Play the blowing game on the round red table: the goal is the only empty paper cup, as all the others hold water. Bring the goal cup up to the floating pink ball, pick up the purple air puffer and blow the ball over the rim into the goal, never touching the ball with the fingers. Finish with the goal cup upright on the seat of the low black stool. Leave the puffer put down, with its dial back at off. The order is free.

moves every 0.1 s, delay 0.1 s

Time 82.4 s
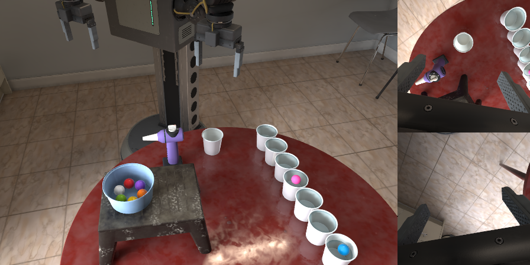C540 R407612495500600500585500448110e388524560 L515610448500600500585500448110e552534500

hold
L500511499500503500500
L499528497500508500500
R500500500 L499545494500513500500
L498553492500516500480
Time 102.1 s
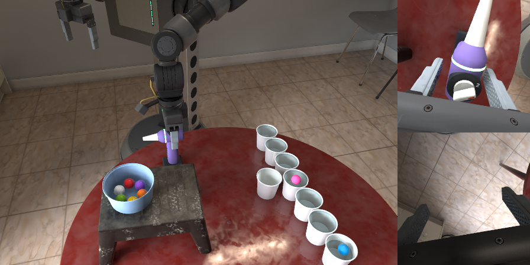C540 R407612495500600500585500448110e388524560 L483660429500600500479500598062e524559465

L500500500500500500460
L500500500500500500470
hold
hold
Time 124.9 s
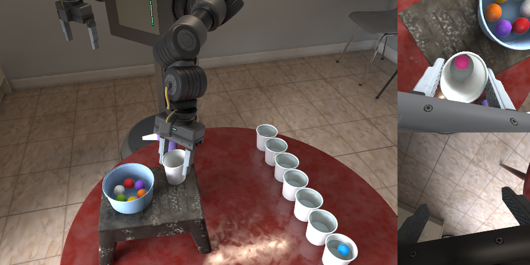C540 R407612495500600500585500448110e388524560 L487642383486597478416500554058e515567460

hold
L500500500500500500528
hold
hold
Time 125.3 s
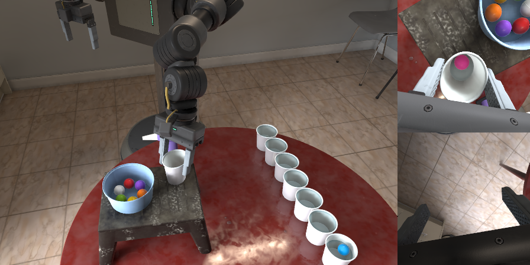C540 R407612495500600500585500448110e388524560 L487642383486597478416500554059e515567460

hold
hold
hold
hold
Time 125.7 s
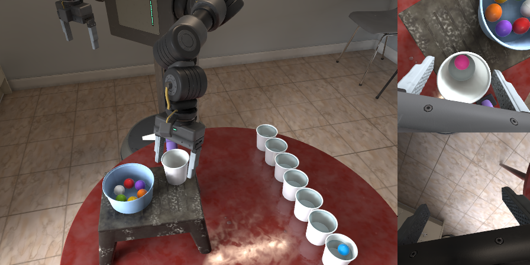C540 R407612495500600500585500448110e388524560 L487642383486597478416500554086e515567460

L500490500
L500476500
L500463504
L500458511
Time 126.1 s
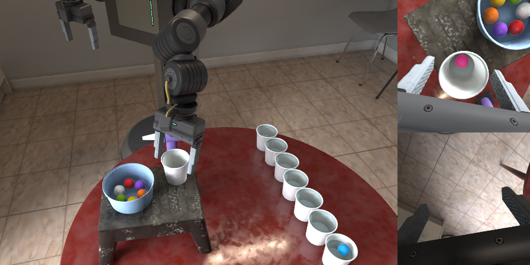C540 R407612495500600500585500448110e388524560 L487635383486597478416500554086e514563461

L501462523
L503472535
L505483539
L504489534e533490514
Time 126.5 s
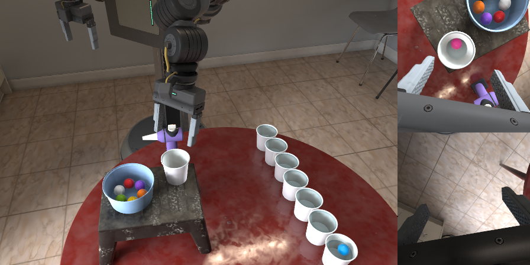C540 R407612495500600500585500448110e388524560 L488623395486597478416500554086e524553468

L502493522
hold
hold
hold
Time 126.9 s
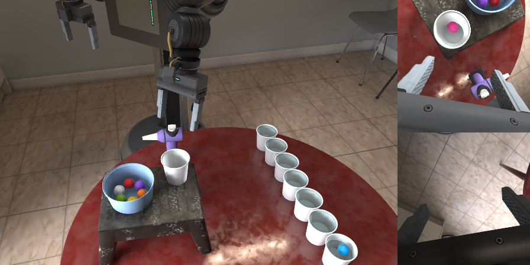C540 R407612495500600500585500448110e388524560 L489621400486597478416500554086e530552470

L500500501
L500500501
hold
hold
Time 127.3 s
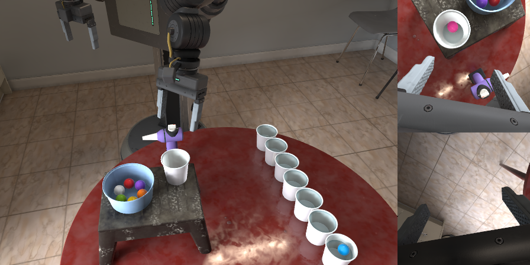C540 R407612495500600500585500448110e388524560 L489621401486597478416500554086e529552470

hold
hold
hold
hold
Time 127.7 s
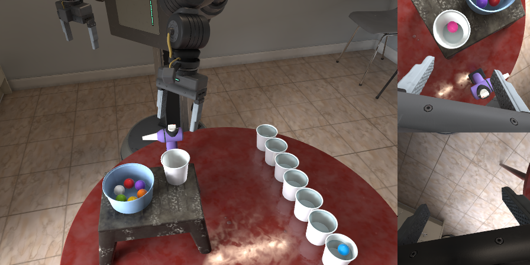C540 R407612495500600500585500448110e388524560 L489621401486597478416500554086e529552470

hold
hold
hold
hold
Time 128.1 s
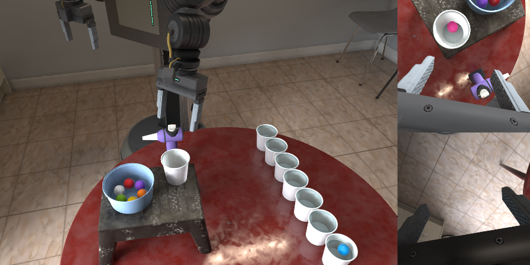C540 R407612495500600500585500448110e388524560 L489621401486597478416500554086e529552470

hold
hold
hold
hold
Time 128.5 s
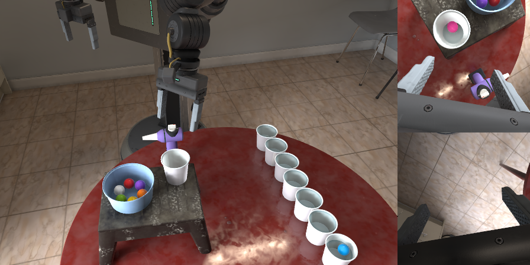C540 R407612495500600500585500448110e388524560 L489621401486597478416500554086e529552470

done
